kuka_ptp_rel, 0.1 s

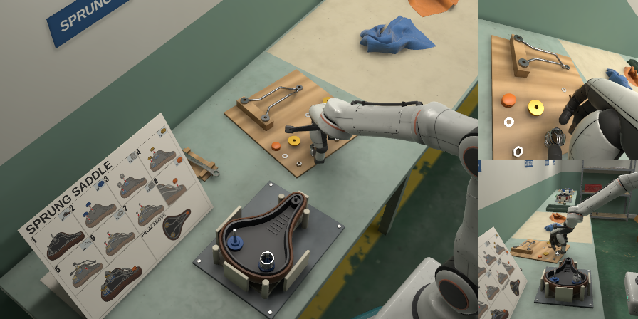R joints 9 6 121 -56 36 66, 588 -150 28, 0 0 -100, 68 -74 0, 24, tips 23 35 154, 24 98 157, 9 62 105, -14 58 94, -30 55 85. Torso joints 371. Base. Camera 9 748 1256, 44 -45 -77, -72 -70 -1

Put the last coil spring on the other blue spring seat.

PTP_REL {A1 0.03, A2 0.21, A3 0.24, A4 -0.48, A5 -0.36, A6 0.74}
GRIP(23.5)
